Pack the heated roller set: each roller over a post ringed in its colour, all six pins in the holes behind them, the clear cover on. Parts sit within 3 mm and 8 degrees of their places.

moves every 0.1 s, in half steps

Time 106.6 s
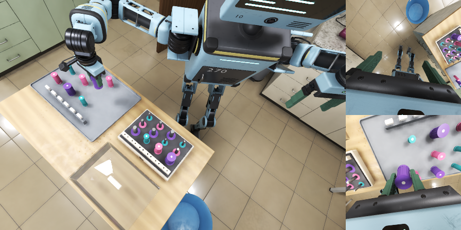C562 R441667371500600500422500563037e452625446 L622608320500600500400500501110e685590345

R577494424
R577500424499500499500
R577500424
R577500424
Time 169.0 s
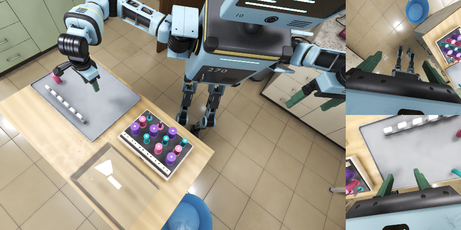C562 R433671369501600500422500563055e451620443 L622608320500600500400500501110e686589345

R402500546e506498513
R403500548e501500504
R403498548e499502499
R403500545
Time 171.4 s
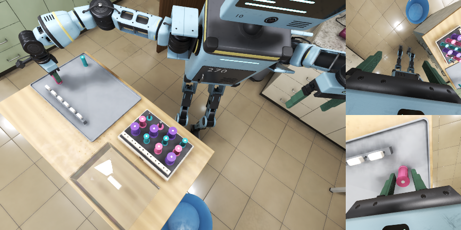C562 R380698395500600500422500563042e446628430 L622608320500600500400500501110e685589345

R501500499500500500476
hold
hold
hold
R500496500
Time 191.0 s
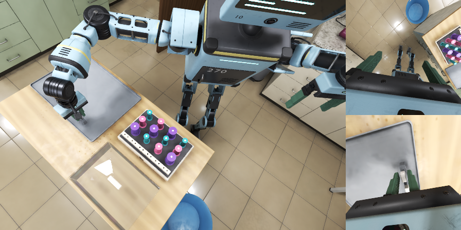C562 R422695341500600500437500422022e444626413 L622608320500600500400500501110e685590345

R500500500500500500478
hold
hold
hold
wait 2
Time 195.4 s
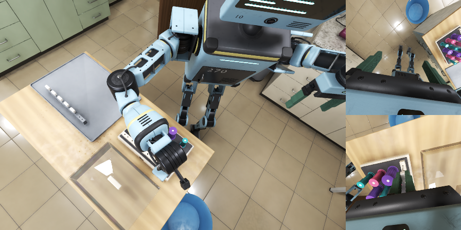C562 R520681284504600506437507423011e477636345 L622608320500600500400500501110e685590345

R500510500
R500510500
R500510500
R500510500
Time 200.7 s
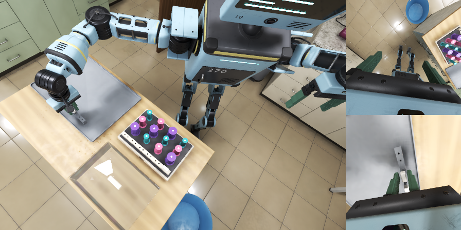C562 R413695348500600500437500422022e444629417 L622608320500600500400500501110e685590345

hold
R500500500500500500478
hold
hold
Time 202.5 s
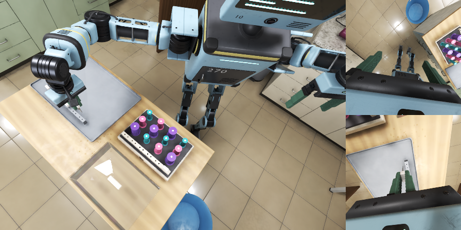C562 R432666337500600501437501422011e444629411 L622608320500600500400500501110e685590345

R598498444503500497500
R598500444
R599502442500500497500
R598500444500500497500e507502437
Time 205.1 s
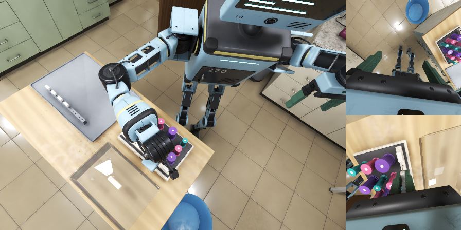C562 R511681291504600505437507422011e468637352 L622608320500600500400500501110e685590345

R500508500
R500510500
R500510500
R500510500
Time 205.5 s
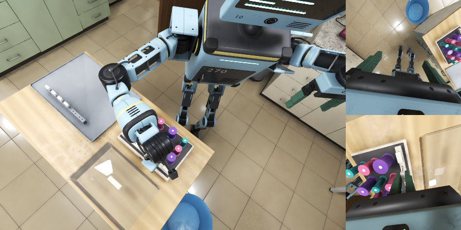C562 R511683291504600505437507422011e468638353 L622608320500600500400500501110e685590345

R501510499
R500510500
R500510500
R499510499
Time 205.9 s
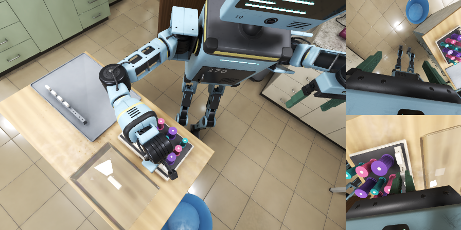C562 R511685291504600505437507422011e468639353 L622608320500600500400500501110e685590345

R499508499
hold
hold
hold
R499502499499500501513
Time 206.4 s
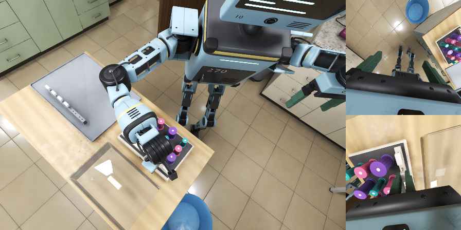C562 R511686291505600506437507422011e468639353 L622608320500600500400500501110e685590345

hold
hold
hold
R500486500
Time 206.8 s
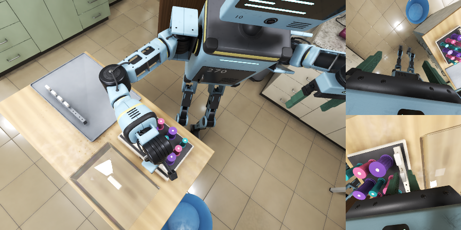C562 R511686291504600505437507422024e468639353 L622608320500600500400500501110e685590345

R500460500
R488440508
R461438525
R432452541
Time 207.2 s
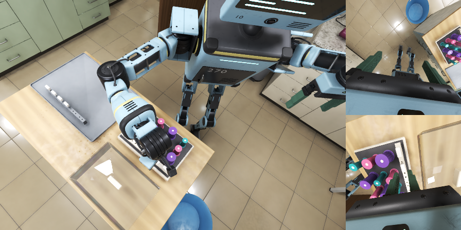C562 R507676293504600505437506422024e466636355 L622608320500600500400500501110e685590345

R414474551
R407492555500500500500
R405500556499500501500e449490581
R405500556499500501504
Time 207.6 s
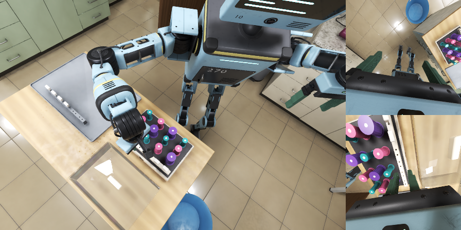C562 R487672305504600504437506422024e454634371 L622608320500600500400500501110e685590345

R404498558499500501500
R404500558
R402500556499500501500
R404502555500500503504
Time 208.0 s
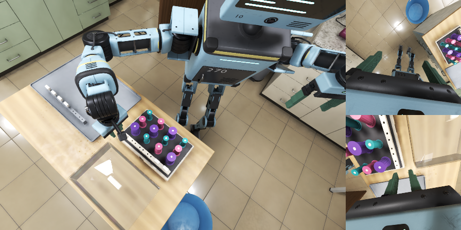C562 R467672317503600503437504422028e447632389 L622608320500600500400500501110e685590345

R405500556500500503500
R405500556499500501500
R404500558499500501500
R404500558499500501504
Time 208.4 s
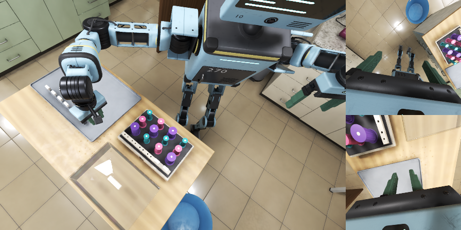C562 R446672330502600502437503422032e444630405 L622608320500600500400500501110e685590345

R405500556500500503500
R404500555498500504500
R404502555e499500541
R405508556499500501500
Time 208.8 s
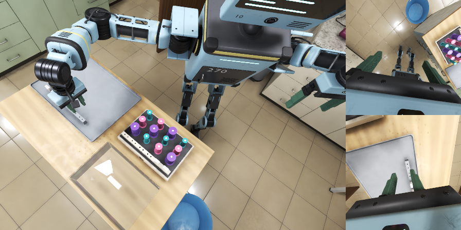C562 R425672342501600501437501422036e444628415 L622608320500600500400500501110e685590345

R407518555499500501500
R413534552
R430554542
R452564527
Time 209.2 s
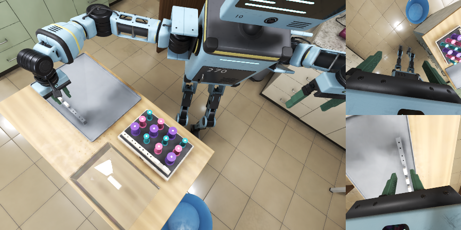C562 R407679353501600500437500422036e445628420 L622608320500600500400500501110e685590345

R477560513
R493544504
R500522500
hold
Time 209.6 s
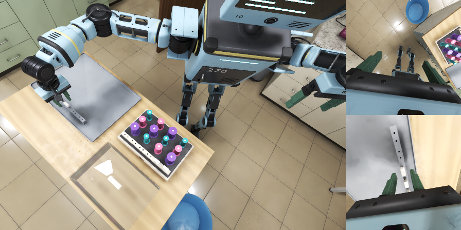C562 R404689355500600500437500422036e445628420 L622608320500600500400500501110e685590345

hold
hold
R500514500499500501496
R503528500499500501486
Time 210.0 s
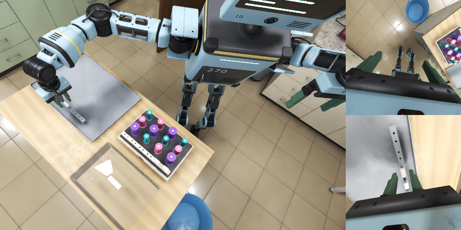C562 R404690355500600500437500422032e445628420 L622608320500600500400500501110e685590345

R503530500
R501526501
R500514500
R500504500
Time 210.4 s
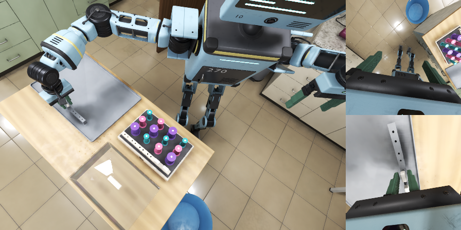C562 R404695355500600500437499422022e445628420 L622608320500600500400500501110e685590345

R500500500
R500500500500500500478
hold
hold
hold
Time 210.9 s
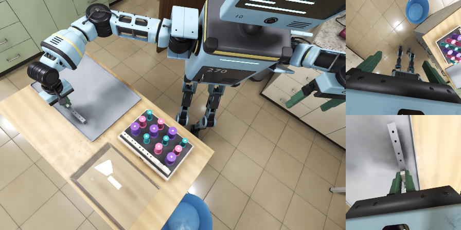C562 R404695355499600500437499422011e445628420 L622608320500600500400500501110e685590345

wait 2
R500498500
R500484500
R500468500
R500448500
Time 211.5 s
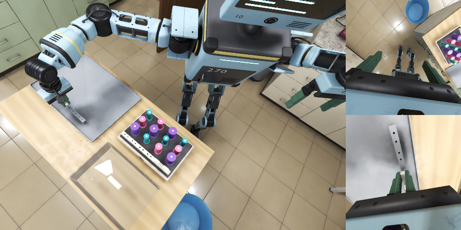C562 R404692355500600499437499422011e445628420 L622608320500600500400500501110e685590345

R500432500
R504416499e499504499
R513410494
R538420479501500499500
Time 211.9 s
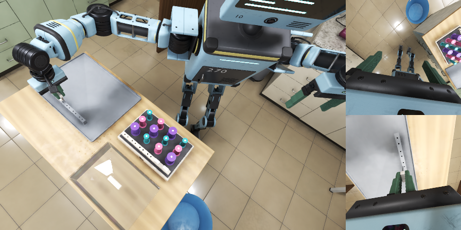C562 R406672354500600499437499422011e445628421 L622608320500600500400500501110e685590345

R563438465
R579462453501500499500
R586482449503500497500
R590494448
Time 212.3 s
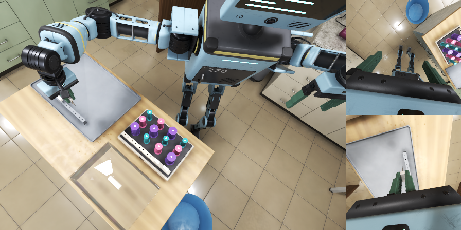C562 R424665344500600501437501422011e444628416 L622608320500600500400500501110e685590345

R592500446
R590500448500500497500
R590500448502500496500
R590500448
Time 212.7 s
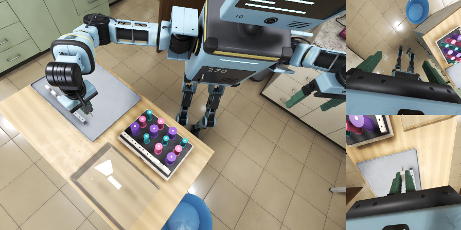C562 R443665332502600502437503422011e444629407 L622608320500600500400500501110e685590345

R590500448501500499500
R590500448501500499500
R590500448503500497500
R590500448e515504433
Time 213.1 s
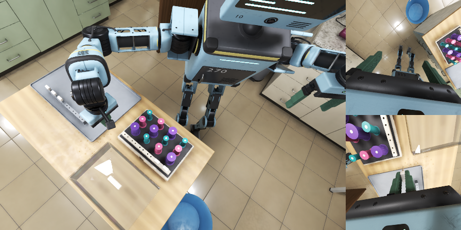C562 R463665321503600504437505422011e446631393 L622608320500600500400500501110e685590345

R590500448
R592500449501500499500
R592500449
R590500448500500497500
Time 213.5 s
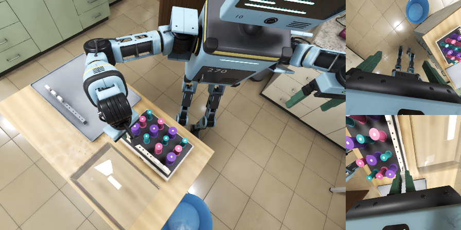C562 R482665310503600505437506422011e451632377 L622608320500600500400500501110e685590345

R589502446500500497500
R587508448
R583520452e543504437
R555544469e526512466
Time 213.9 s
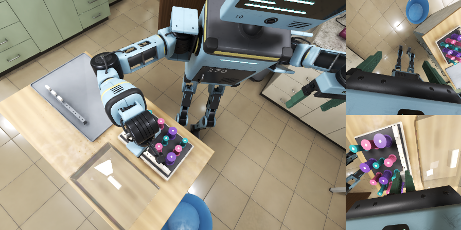C562 R501668299504600505437506423011e460634361 L622608320500600500400500501110e685590345

R525564486e509520489
R506562497
R500544500
R499520499
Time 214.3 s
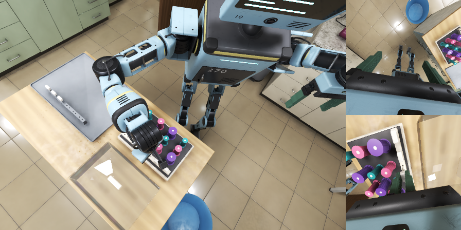C562 R502680298504600505437507423011e461638360 L622608320500600500400500501110e685590345

hold
R500500500
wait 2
R499502501
R498506504
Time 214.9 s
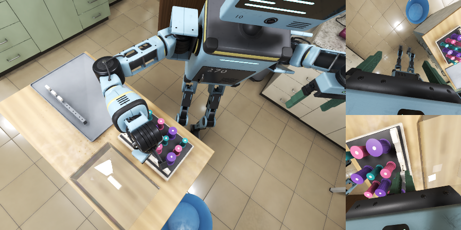C562 R502680298504600505437506423011e461638360 L622608320500600500400500501110e685590345

R500508503
R500510500
R500510500
R500510500
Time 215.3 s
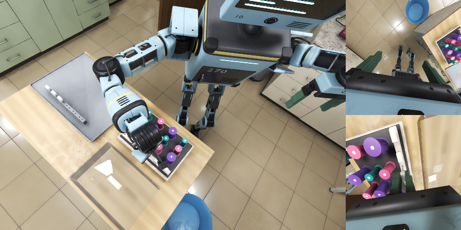C562 R502682298504600505437506423011e461639361 L622608320500600500400500501110e685590345

R500510500
R500510500
R500510500
R500510500
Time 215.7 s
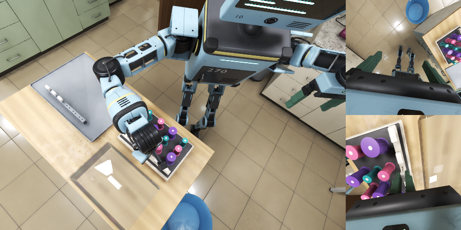C562 R502684298504600505437506423011e461640361 L622608320500600500400500501110e685590345

R500510500
R499510499
hold
hold
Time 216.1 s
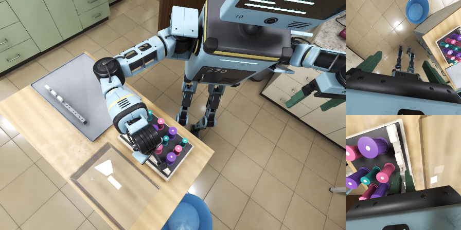C562 R502686298504600505437507422011e461640361 L622608320500600500400500501110e685590345

hold
R499500499500500500513
hold
hold
hold
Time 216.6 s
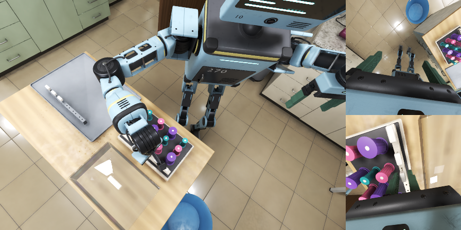C562 R502686298505600505437507422024e461640361 L622608320500600500400500501110e685590345

R500486500
R500458500
R487440509
R459438526
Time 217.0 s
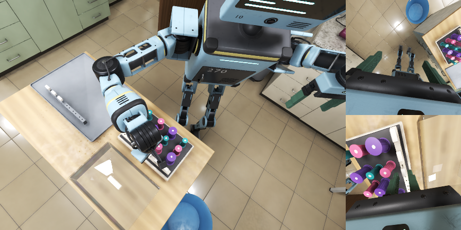C562 R501678299504600505437507422024e461638361 L622608320500600500400500501110e685590345

R430454542
R413476552499500501500
R405494556
R405500556
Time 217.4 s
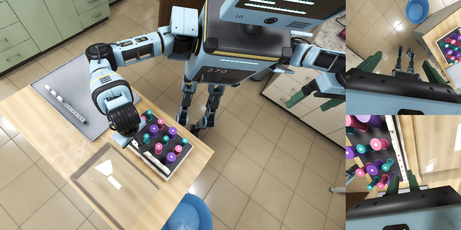C562 R486672308504600504437506422024e452635376 L622608320500600500400500501110e685590345

R405500556499500501504
R402500556
R405500556
R404500555499500501500
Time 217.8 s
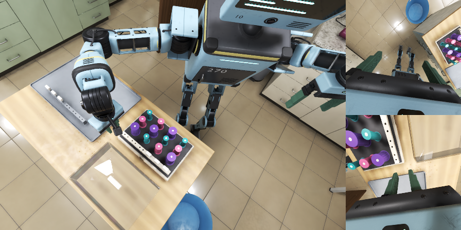C562 R465672320503600503437505422028e446632394 L622608320500600500400500501110e685590345

R404500555500500503504
R404500558500500503500
R404500558499500501500
R404500558499500501500
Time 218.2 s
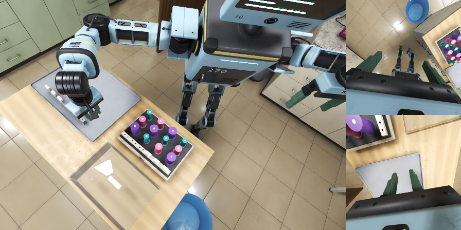C562 R442672334502600502437503422032e444629409 L622608320500600500400500501110e685590345

R405500556499500501504e499494550
R405500556498500504500
R405500556
R404502558
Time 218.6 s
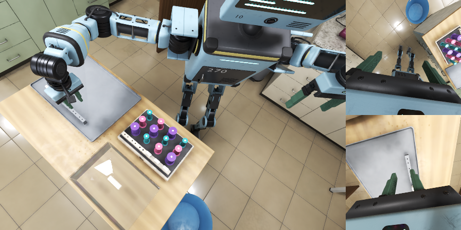C562 R421672347501600501437501422036e444627418 L622608320500600500400500501110e685590345

R405508556499500501500
R407518555
R416536550
R432558538
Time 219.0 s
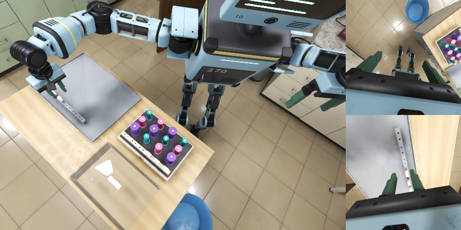C562 R401676359501600500437501422036e445627421 L622608320500600500400500501110e685590345

R455566525500500503500
R478560512
R494542505e501510504
R500518500
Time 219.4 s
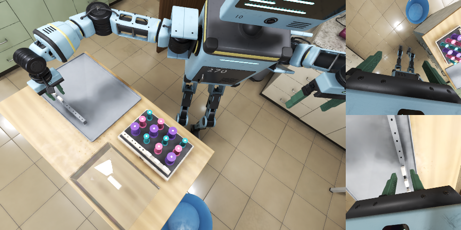C562 R395688363500600500437500422036e445628421 L622608320500600500400500501110e685590345

hold
hold
hold
R501514499500500500496
R501528499500500500486
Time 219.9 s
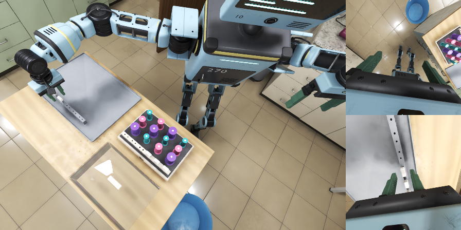C562 R395690362500600500437500422035e445628421 L622608320500600500400500501110e685590345

R500532500
R500526500
R500514500
R500504500
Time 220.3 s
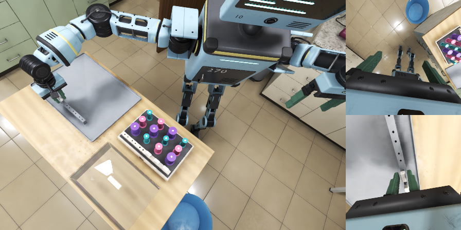C562 R395695362500600500437500422022e445629420 L622608320500600500400500501110e685590345

hold
R500500500500500500478
hold
hold
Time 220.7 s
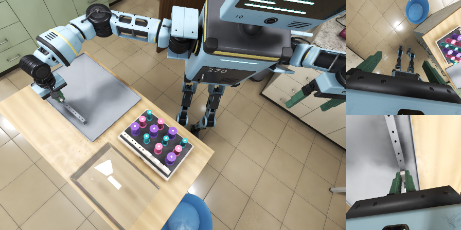C562 R395695362500600500437500422011e445629420 L622608320500600500400500501110e685590345

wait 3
R500498500
R500484500
R500468500
R500448500
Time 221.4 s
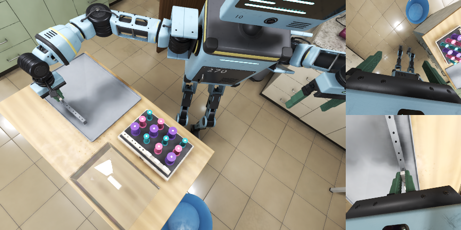C562 R395692362500600500437500422011e445628420 L622608320500600500400500501110e685590345

R501432501
R506416497
R515410492
R536420478
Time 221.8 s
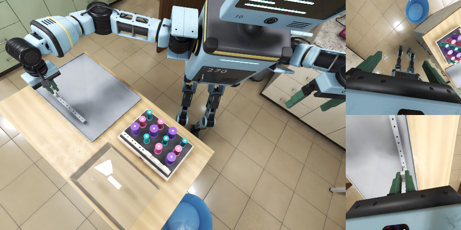C562 R397675362500600500437500422011e445627421 L622608320500600500400500501110e685590345

R561438463501500499500
R579462453
R587482450
R590494448502500496500
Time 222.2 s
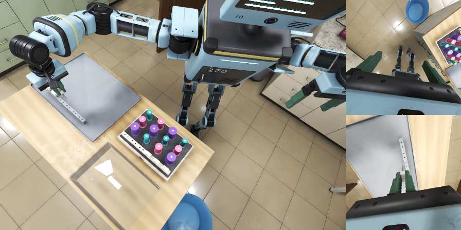C562 R410666354500600501437500422011e445626420 L622608320500600500400500501110e685590345

R590500448
R592502446
R592500446501500499500
R590500448503500497500
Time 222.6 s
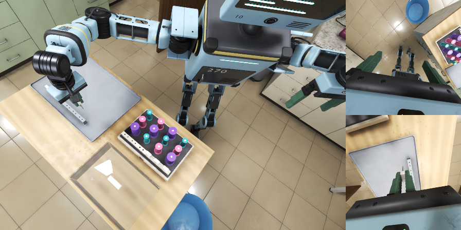C562 R430665342501600502437502422011e444627413 L622608320500600500400500501110e685590345

R590500448
R590500448500500497500
R590500448502500496500
R590500448
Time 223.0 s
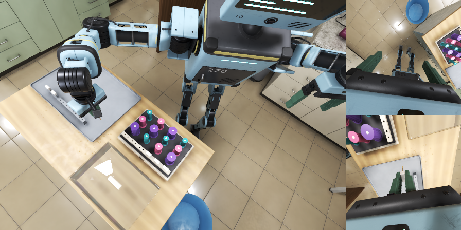C562 R452665329503600503437504422011e445630401 L622608320500600500400500501110e685590345

R590500448501500499500e510508431
R590500448501500499500e516504426
R590498448501500499500e521506425
R589502449e525508423
